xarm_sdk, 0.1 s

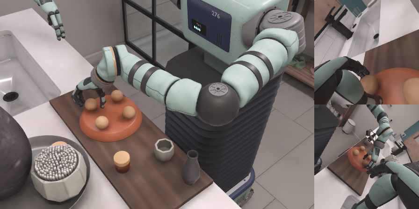R 481 -298 197, 0 0 -100, 7 100 0, 81, tips 13 -10 103, 18 89 104, 3 90 105. L 502 -63 61, 0 1 -100, -63 78 1, 49, tips 13 -8 104, 17 -70 105, 3 -70 105. Base. Camera 771 604 696, -45 -58 -68, -79 61 0
right.set_servo_cartesian([480.9, -298.4, 196.6, -179.9, 0.1, 176.1])
right.set_gripper_position(850)
right.move_thumb(12.6, -10.3, 103.3)
right.move_index(17.8, 89.0, 104.3)
right.move_middle(3.4, 89.6, 105.3)
left.set_servo_cartesian([502.2, -62.5, 61.3, 179.6, 0.4, -141.3])
left.set_gripper_position(521)
left.move_thumb(12.9, -7.9, 104.4)
left.move_index(17.5, -69.7, 105.0)
left.move_middle(3.3, -70.1, 104.7)
base.move(0.0, 0.0, 0.0)

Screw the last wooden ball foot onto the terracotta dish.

left.set_servo_cartesian([503.6, -63.6, 61.7, 179.8, 0.2, -114.6])
left.set_gripper_position(520)
left.move_thumb(12.7, -8.0, 104.4)
left.move_index(17.4, -69.4, 104.9)
left.move_middle(3.3, -70.2, 104.7)
base.move(0.0, 0.1, 0.0)
